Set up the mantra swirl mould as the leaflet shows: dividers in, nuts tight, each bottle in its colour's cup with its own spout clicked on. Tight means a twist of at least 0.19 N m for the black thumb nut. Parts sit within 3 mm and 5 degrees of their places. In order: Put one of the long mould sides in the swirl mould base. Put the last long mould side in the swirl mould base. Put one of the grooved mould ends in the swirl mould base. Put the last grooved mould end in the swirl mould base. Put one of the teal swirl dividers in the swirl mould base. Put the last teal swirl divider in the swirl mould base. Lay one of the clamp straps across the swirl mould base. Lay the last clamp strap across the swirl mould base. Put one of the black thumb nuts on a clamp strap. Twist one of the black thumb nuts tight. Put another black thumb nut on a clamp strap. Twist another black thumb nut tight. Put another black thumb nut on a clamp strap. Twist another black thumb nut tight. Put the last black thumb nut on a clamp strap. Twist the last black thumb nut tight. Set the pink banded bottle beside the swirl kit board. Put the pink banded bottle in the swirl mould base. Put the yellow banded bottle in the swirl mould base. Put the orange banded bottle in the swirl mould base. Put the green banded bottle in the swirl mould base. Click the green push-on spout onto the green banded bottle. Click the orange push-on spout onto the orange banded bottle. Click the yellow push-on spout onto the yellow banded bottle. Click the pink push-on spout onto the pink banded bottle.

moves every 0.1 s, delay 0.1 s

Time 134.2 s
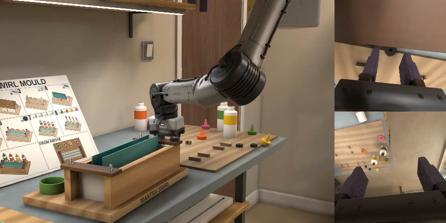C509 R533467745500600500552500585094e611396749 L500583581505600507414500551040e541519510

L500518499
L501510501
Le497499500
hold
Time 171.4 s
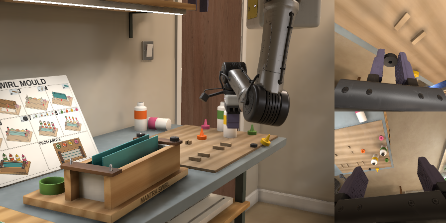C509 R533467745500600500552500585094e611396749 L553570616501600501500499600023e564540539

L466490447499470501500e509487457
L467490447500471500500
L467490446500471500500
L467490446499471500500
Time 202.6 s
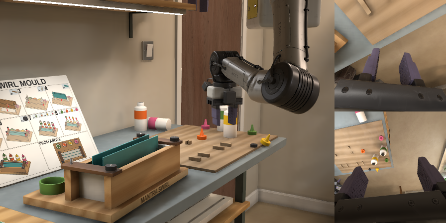C509 R533467745500600500552500585094e611396749 L545560583501600500596499529039e571526506

L538504551500494500500
L539504551500494500500
L539504551500494500500
L538505551500494500500
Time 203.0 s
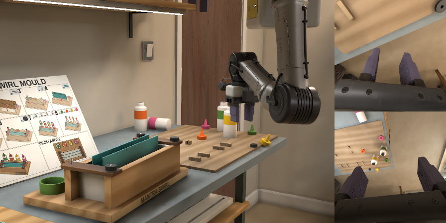C509 R533467745500600500552500585094e611396749 L560562603500600500593500536039e581538529

L533508545501494500500
L528512538501495500500
L518522523500497499500
L508529510
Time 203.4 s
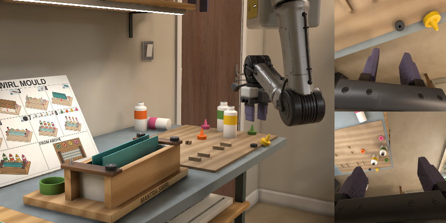C509 R533467745500600500552500585094e611396749 L577566626500600500589500546039e591541548

L502523501
L500513499
hold
hold
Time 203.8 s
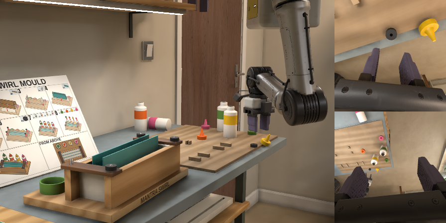C509 R533467745500600500552500585094e611396749 L579575628501600500589499546039e592541549

L500500500
hold
L500502501
L498509504
L495517508
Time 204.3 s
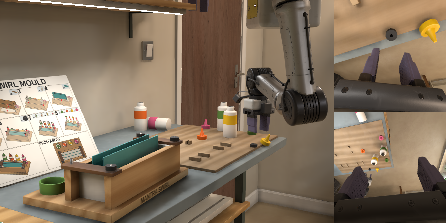C509 R533467745500600500552500585094e611396749 L579576628501600500589499546039e592541549

L494524510
L494527510500500501500
L497524506
L499517502
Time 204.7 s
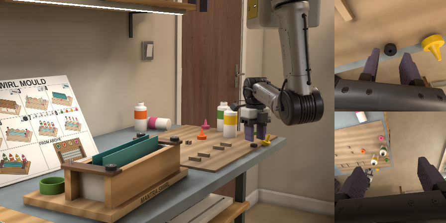C509 R533467745500600500552500585094e611396749 L577584632501600500589499546039e590542552

L500509499
hold
hold
L501500500500500500475
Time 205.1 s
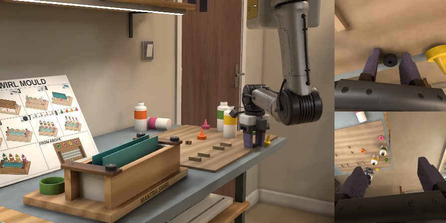C509 R533467745500600500552500585094e611396749 L576590633500600500589500546039e590542552

hold
hold
hold
hold
hold
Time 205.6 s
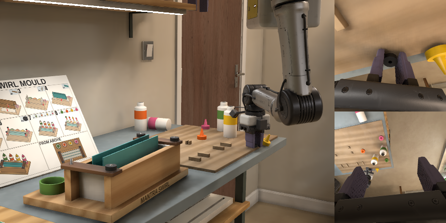C509 R533467745500600500552500585094e611396749 L576590633500600500589500546024e590542552

hold
hold
L500495500
L499487500
L497470497
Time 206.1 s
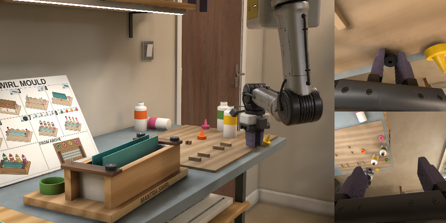C509 R533467745500600500552500585094e611396749 L576589633500600500589500546023e590542552

L492457493500498500500e496500497
L480462483500489500500
L468475473500478500500
L459485465500472500500
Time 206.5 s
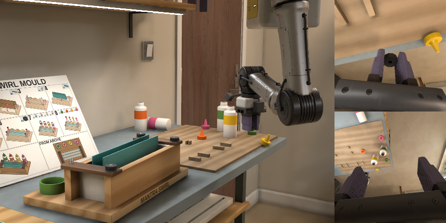C509 R533467745500600500552500585094e611396749 L570573628500600501583499556023e590541550

L454490461499470500500
L451491458499468500500
L451491457500468500500
L451492457500468500500
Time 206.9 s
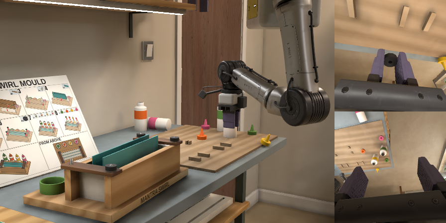C509 R533467745500600500552500585094e611396749 L550568610501600501548499588023e591540542

L450492458499469501500
L450491458499468501500
L450491457499468500500
L451491458500468500500
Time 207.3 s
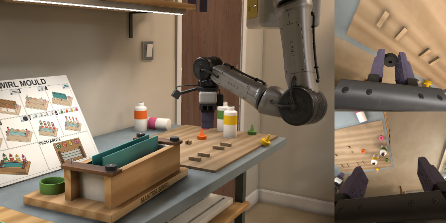C509 R533467745500600500552500585094e611396749 L531565594500600501508499600023e589540540

L452491458500468501500
L454492457499469500500
L455491457499469500500e472501502
L457491458499468500500e467498488
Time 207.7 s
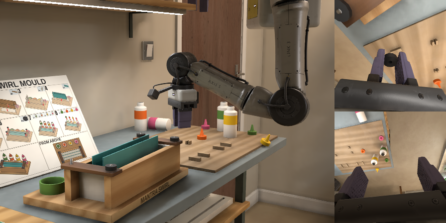C509 R533467745500600500552500585094e611396749 L508561573500600501456499590023e581541543

L458491457499468500500e464494478
L459490457500467501500e466492478
L461490459500466501500e469491483
L464491459500465500500e470490487
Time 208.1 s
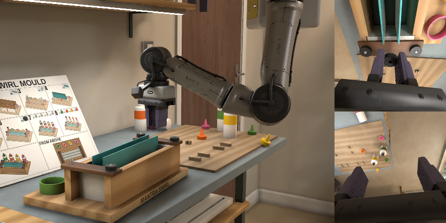C509 R533467745500600500552500585094e611396749 L490556554500600500418500557023e566539535

L465490459500465500500e471490490
L466490458499465500500e471491493
L467490458499465501500e471490496
L469490459499465501500e471490499
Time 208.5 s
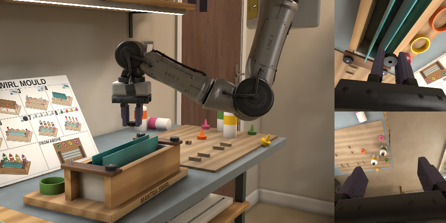C509 R533467745500600500552500585094e611396749 L475552536500600500400500507023e553535531

L470491459499465500500
L470491459500465500500
L470490459500466501500
L471490459499466500500
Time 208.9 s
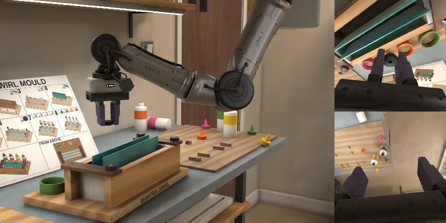C509 R533467745500600500552500585094e611396749 L461548517500600501411500455023e539529531

L471491460499465500500
L473494464499465500500
L478500469499468500500
L484514476499479500500
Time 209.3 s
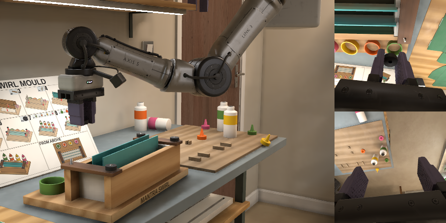C509 R533467745500600500552500585094e611396749 L449545501500600501445501416023e524520530

L489526483499491500500
L494532492
L498531498
L500524501e504502499
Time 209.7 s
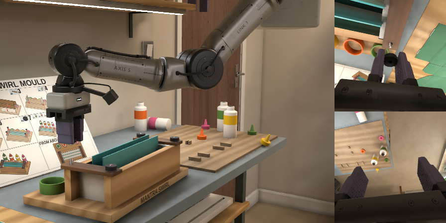C509 R533467745500600500552500585094e611396749 L445556495500600500458501409023e519515529

L501514501
L500505499
hold
hold
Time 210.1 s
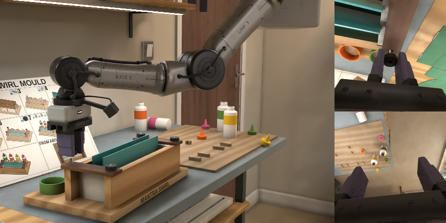C509 R533467745500600500552500585094e611396749 L445561495500600500457500410023e520515528

hold
L500504500500500501500
L500507500500500502500
L501508500
L500507500
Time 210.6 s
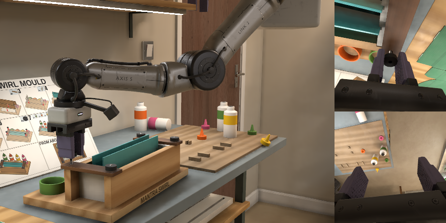C509 R533467745500600500552500585094e611396749 L445562495499600500457499410023e520516528

L500507500
L500506500
L500504500
hold
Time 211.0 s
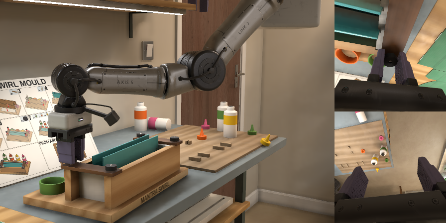C509 R533467745500600500552500585094e611396749 L445565495498600500457499410023e520516529

hold
L501502500500511500500
L501501500500524500500
L501501500500537500500
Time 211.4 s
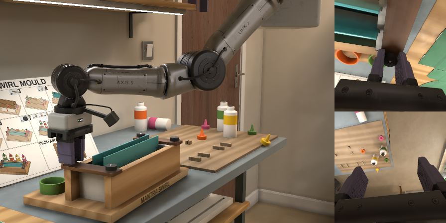C509 R533467745500600500552500585094e611396749 L445565495498600500451499413023e520516528

L501501500500547500500
L501501500500551500500
L500501500500552499500
L500501500500552499500
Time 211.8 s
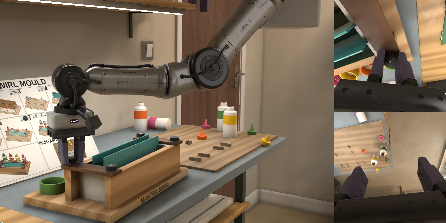C509 R533467745500600500552500585094e611396749 L445565495499600501408499460023e522515524

L500501500500551500500
L500501500500552500500
L500501500500552500500
L500501500500552500500
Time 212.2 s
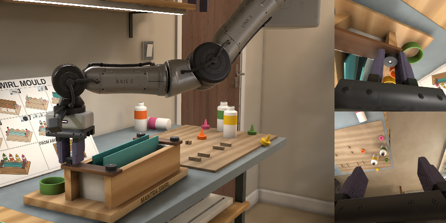C509 R533467745500600500552500585094e611396749 L445565495500600501407500537023e523513519

L500501500500552500500
L500501500500551500500
L500501500500551500500
L500501500500552500500
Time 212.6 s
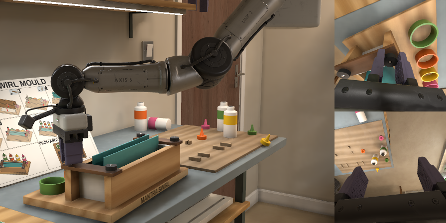C509 R533467745500600500552500585094e611396749 L445565495501600501452500588023e524511514

L500501500500552500500
L500501500500552500500
L500501500500552500500
L500501501500552500500
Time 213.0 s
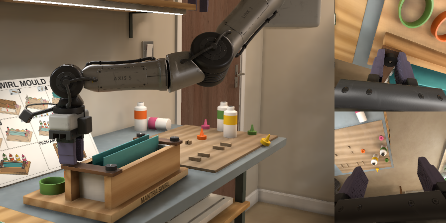C509 R533467745500600500552500585094e611396749 L445565495501600500537500593023e524508511

L500501501500551500500
L500501501500551500500
L500501501500552500500
L500501501500552500500
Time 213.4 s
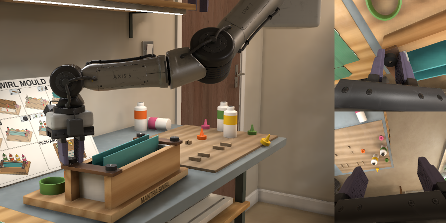C509 R533467745500600500552500585094e611396749 L445565494501600499592500539023e525506507

L500501501500552500500
L500501501500552500500
L501501501500550500500
L501501501500541500500
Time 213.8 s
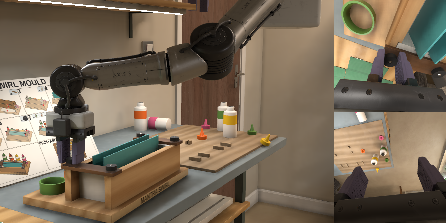C509 R533467745500600500552500585094e611396749 L445565494500600499592500462023e525503504

L501501501500530500510
L501501501500516500508
hold
hold
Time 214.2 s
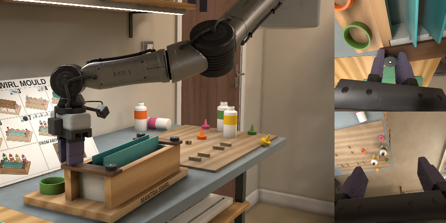C509 R533467745500600500552500585094e611396749 L445566495499600499566500424027e525502503

L499499499500498500500
L500499499500489500500
L500500500500477500500
L500500500500464500500
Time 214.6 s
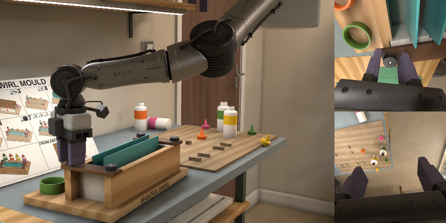C509 R533467745500600500552500585094e611396749 L445566495499600499568500426033e525502503

L500500500500454500500
L500500500500449500500
L500501500500448500500
L500500500500449500500
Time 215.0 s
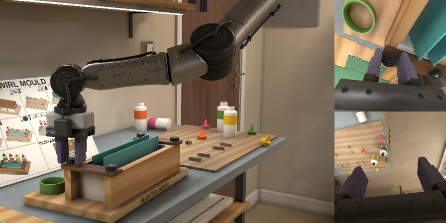C509 R533467745500600500552500585094e611396749 L445566495500600499599500486031e525504505

L500500500500449500500
L500500501500449500500
L500500500500449500500
L500500500500449500500
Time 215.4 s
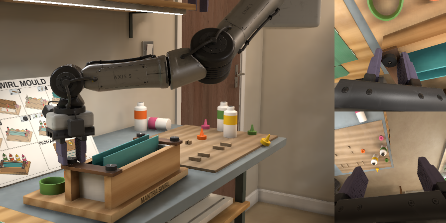C509 R533467745500600500552500585094e611396749 L445566495501600499580500560031e525507508

L500500500500448500500
L500500500500449500500
L500500500500449500500
L500500500500449500500
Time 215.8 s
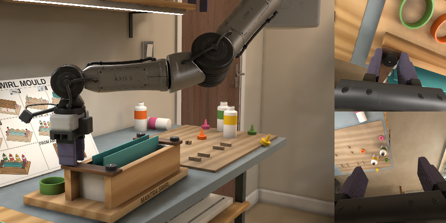C509 R533467745500600500552500585094e611396749 L445566495501600500524500597031e524509511

L500501500500449500500
L500501500500449500500
L500500501500449500500
L500500500499449500500
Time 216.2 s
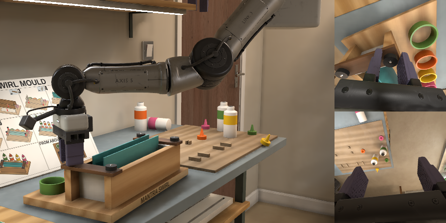C509 R533467745500600500552500585094e611396749 L445566495500600501441499581031e524512515

L499500500499449500500
L500500500500448500500e498503508
L500500500500449500500
L500500499499449500500
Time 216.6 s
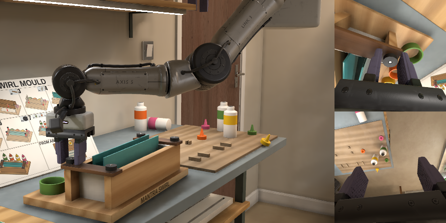C509 R533467745500600500552500585094e611396749 L445566495500600501401500516031e523514520

L499500501500449500500
L500500500500449500500
L500500500500449500500
L500500500499449500500
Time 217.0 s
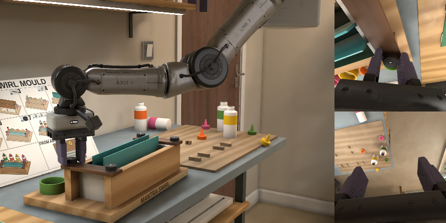C509 R533467745500600500552500585094e611396749 L445566495500600500419500442031e521515525

L500500500499450500500
L500500500500460500500
L500500500500471500483
L500500500500483499500
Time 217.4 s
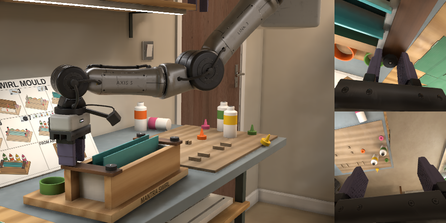C509 R533467745500600500552500585094e611396749 L445566495499600500477500403031e519515530

L500500500500493499500
L500500500500498500500
hold
L500500500
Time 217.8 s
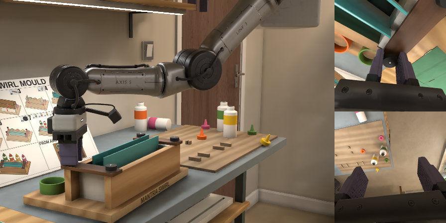C509 R533467745500600500552500585094e611396749 L445566495500600500493500400024e518515531

hold
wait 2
L500500500500511500500
L500500500500524500500
L500500500500537500500
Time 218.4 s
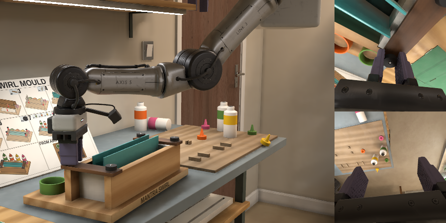C509 R533467745500600500552500585094e611396749 L445566495500600500487500401023e518515531

L500500500500546500500e507500486
L500500500500550500500
L500500501500551500500
L500500501500551500500
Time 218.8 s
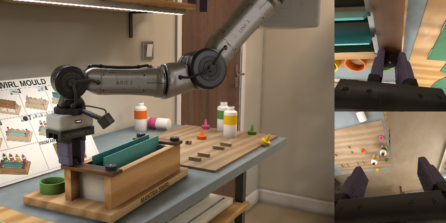C509 R533467745500600500552500585094e611396749 L445566494500600500429500429023e521515526

L500500501500551500500
L500500501500551500500
L500500501500551500500
L500500501500551500500
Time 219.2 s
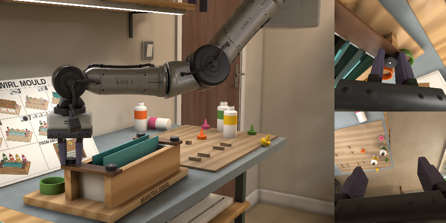C509 R533467745500600500552500585094e611396749 L445566494500600499400500499023e523514521

L500500501501551500500
L500500501500551500500
L501500501500551500500
L501500501500551500500
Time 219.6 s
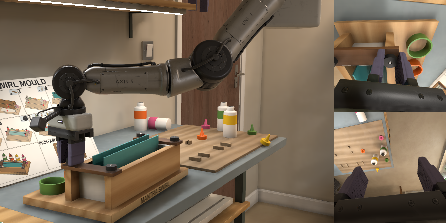C509 R533467745500600500552500585094e611396749 L445566494499600500428500570023e524512516

L501500501500551499500
L501499501500551499500
L501499501500550500500
L501499500500551500500
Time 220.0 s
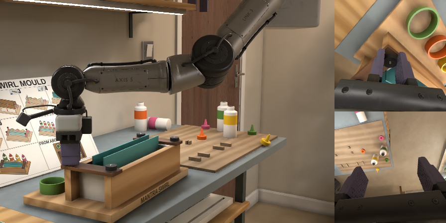C509 R533467745500600500552500585094e611396749 L445566495500600500498500600023e525510512

L501499500500551499500
L501499500500551499500
L501499500500551500500
L501499500500551500500
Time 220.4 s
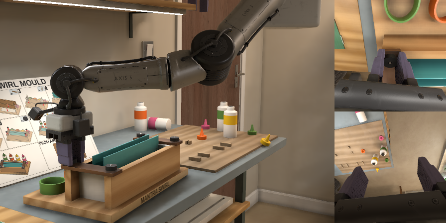C509 R533467745500600500552500585094e611396749 L445566495500600500568500573023e525507509

L501499500500551500500
L501499500500551500500
L501499500500551500500
L500499500500551500500
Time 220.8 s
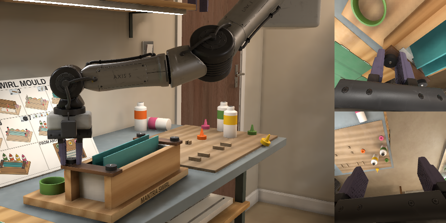C509 R533467745500600500552500585094e611396749 L445566495500600500600500504023e525504506

L500499500500549500500
L500499500500541500500
L500499500500529500510
L500499500500515500508
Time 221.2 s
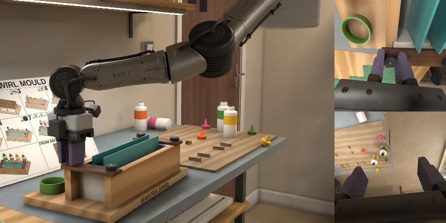C509 R533467745500600500552500585094e611396749 L445566495500600500578500438023e524502504

L500499500500505500500
hold
hold
hold
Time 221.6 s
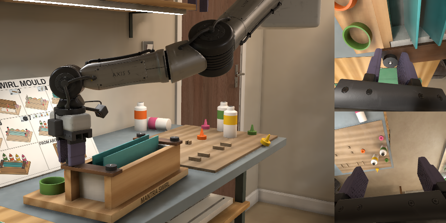C509 R533467745500600500552500585094e611396749 L445566495500600500569500427031e524502503

L500500499499498500500
L500500500499489500500
L500500500500477500500
L500500500500464500500
